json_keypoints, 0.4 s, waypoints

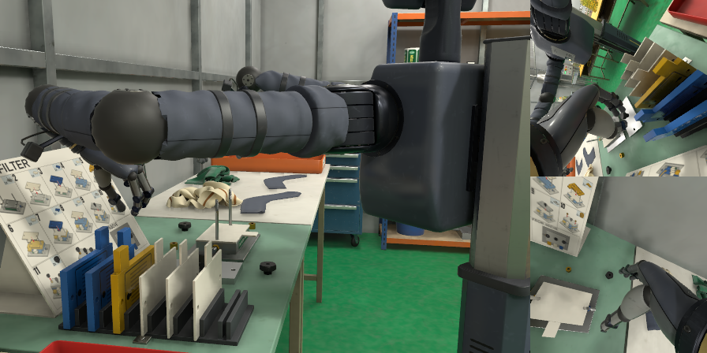R 659 87 221, -19 2 -98, 85 51 -16, 96, tips 15 -12 123, 21 106 124, 4 106 125, -13 107 122, -28 104 102. L 379 455 187, 31 -31 -90, 73 69 2, 13, tips 15 -33 124, 24 -62 125, 6 -61 125, -10 -40 66, -22 -39 59. Base. Camera -499 791 398, 79 -59 -17, -59 -80 1
{"right": {"points": [682.5, 84.2, 338.9, 610.0, 57.2, 230.3, 708.3, 116.0, 212.0], "thumb": [14.9, -12.1, 123.1], "index": [21.1, 105.7, 124.2], "middle": [3.9, 106.3, 125.3], "ring": [-12.5, 106.7, 121.6], "little": [-28.2, 104.4, 102.2]}, "left": {"points": [341.3, 491.7, 294.6, 390.8, 466.6, 186.9, 366.6, 443.6, 186.3], "thumb": [15.1, -33.0, 124.5], "index": [23.7, -61.6, 125.4], "middle": [6.1, -61.1, 124.9], "ring": [-9.6, -40.1, 66.2], "little": [-21.6, -38.6, 59.3]}, "base": [0.0, 0.0, 0.000]}

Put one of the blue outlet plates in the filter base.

{"right": {"points": [682.7, 83.7, 338.8, 610.1, 56.8, 230.3, 708.5, 115.4, 211.9]}, "left": {"points": [339.3, 503.6, 282.8, 386.2, 478.6, 174.0, 362.2, 455.6, 174.0], "thumb": [15.1, -33.1, 124.5], "index": [23.9, -62.1, 125.4], "middle": [6.1, -61.5, 125.0], "little": [-21.0, -38.8, 58.8]}}
